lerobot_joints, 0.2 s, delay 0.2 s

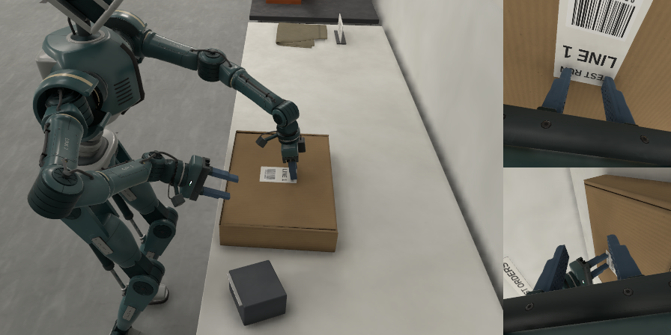R joints 99 77 -133 141 -15 -56 -168, 441 -250 1001, 92 14 -37, -37 -7 -93, 51. L joints 82 -11 -99 30 85 -72 -137, 616 -30 895, 17 0 -99, 0 100 0, 40. Torso joints 427. Base. Camera 556 -1205 1811, -5 79 -61, 100 7 1
{"right_j1.pos": 99.2, "right_j2.pos": 77.0, "right_j3.pos": -133.3, "right_j4.pos": 141.3, "right_j5.pos": -14.9, "right_j6.pos": -55.5, "right_j7.pos": -168.1, "right_grip.pos": 46, "left_j1.pos": 81.6, "left_j2.pos": -11.0, "left_j3.pos": -98.8, "left_j4.pos": 30.1, "left_j5.pos": 85.2, "left_j6.pos": -72.1, "left_j7.pos": -136.9, "left_grip.pos": 36, "t1.pos": 426.6, "forward.pos": 0.0, "left.pos": 0.0, "turn_left.pos": 0.0}

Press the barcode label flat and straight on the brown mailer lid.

{"right_j1.pos": 99.0, "right_j2.pos": 77.2, "right_j3.pos": -133.3, "right_j4.pos": 141.1, "right_j5.pos": -15.4, "right_j6.pos": -55.3, "right_j7.pos": -167.8, "right_grip.pos": 46, "left_j1.pos": 81.0, "left_j2.pos": -11.9, "left_j3.pos": -98.7, "left_j4.pos": 28.2, "left_j5.pos": 85.0, "left_j6.pos": -71.7, "left_j7.pos": -137.8, "left_grip.pos": 36, "t1.pos": 426.5, "forward.pos": 0.1, "left.pos": 0.0, "turn_left.pos": 0.0}
